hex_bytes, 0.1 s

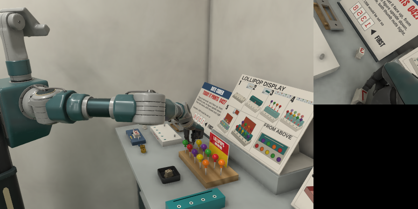R 146 542 1042, 0 100 -1, 67 1 74, 10, tips 15 27 124, 16 61 125, 7 44 70, -10 40 61, -21 40 56. Base. Camera 1377, -1 31 95, 100 4 0

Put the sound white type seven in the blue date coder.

8257F372680280581FFFF800800800800800800800800800800800800800800800800800800
